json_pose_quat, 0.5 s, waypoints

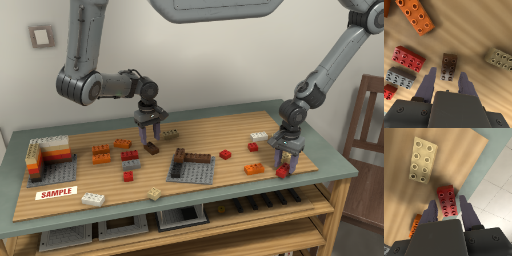R 35 -292 39, 0 0 -100, -83 -57 0, 46. L 306 133 64, 0 0 -100, 33 -94 0, 47. Base. Camera -861 287 787, 83 -23 -50, -27 -96 -1
{"right": {"position": [0.035, -0.292, 0.039], "rotation": [0.001, 0.885, -0.466, 0.000], "gripper": 0.046}, "left": {"position": [0.306, 0.133, 0.064], "rotation": [0.000, 0.985, 0.170, 0.002], "gripper": 0.047}, "base": [0.000, 0.000, 0.000]}

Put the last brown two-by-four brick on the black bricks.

{"right": {"position": [0.034, -0.291, 0.030], "gripper": 0.006}, "left": {"position": [0.306, 0.132, 0.064]}}
